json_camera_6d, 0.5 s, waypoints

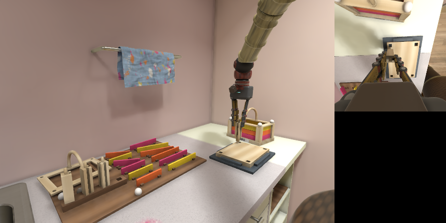R 353 54 863, 0 98 18, 67 14 -73, 23. Base. Camera 351, -1 -98 -18
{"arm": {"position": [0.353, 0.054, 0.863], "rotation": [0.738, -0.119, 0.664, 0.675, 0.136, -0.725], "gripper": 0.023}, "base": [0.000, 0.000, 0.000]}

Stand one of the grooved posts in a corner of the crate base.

{"arm": {"position": [0.372, 0.058, 0.875], "rotation": [0.738, -0.133, 0.661, 0.675, 0.137, -0.725], "gripper": 0.013}, "base": [0.001, 0.000, 0.000]}
